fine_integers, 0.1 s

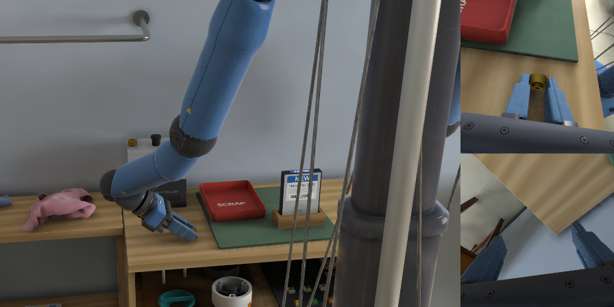R 567 -277 205, 10 -1 -99, 50 87 4, 94. L 384 299 18, 2 -79 -61, -100 -3 0, 24. Base. Camera -1076 430 813, 92 -14 -37, -14 -99 3
56743,-27674,20482,7844,29347,264,9400,38365,29863,1842,17058,-16556,8348,2426,0,0,0

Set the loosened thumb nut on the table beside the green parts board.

56758,-27668,20476,7844,29348,263,9400,38376,29868,1823,17058,-16557,8345,3626,-13,6,1
